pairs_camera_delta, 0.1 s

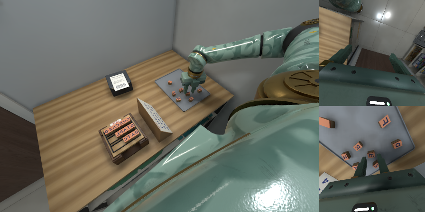R 163 -82 677, 0 56 83, 99 -12 9, 31. L -520 260 79, 0 56 83, -76 53 -36, 110. Base. Head -40 56. Camera 559, 0 -56 -83

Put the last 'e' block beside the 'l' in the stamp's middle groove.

R: position x=-1 y=+4 z=+6 | L: position x=+0 y=+0 z=+0 | base forward=+0 left=+0 turn_left=+0.0
